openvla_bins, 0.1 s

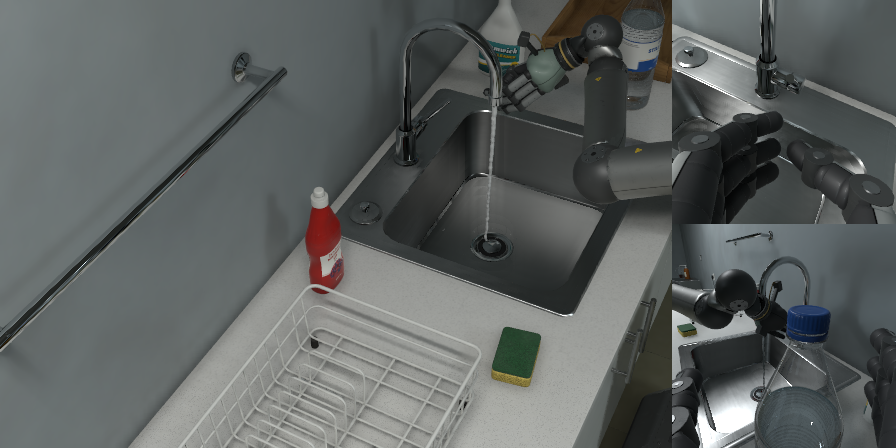R 659 -467 1897, -89 40 -24, -46 -67 59, 126, tips 0 -75 145, 23 74 147, 0 74 147, -23 74 147. L 325 -260 1878, -75 40 53, 12 -70 70, 4, tips 0 11 144, 23 -10 146, 0 -10 146, -23 -10 146. Camera 2171, -6 -73 -68

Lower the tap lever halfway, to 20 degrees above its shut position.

128 128 128 128 128 128 255 128 128 128 128 128 128 128 128 128 128 128 128 121 126 129 126 126 124 16 128 128 128 128 128 128 128 128 128 128 128 128
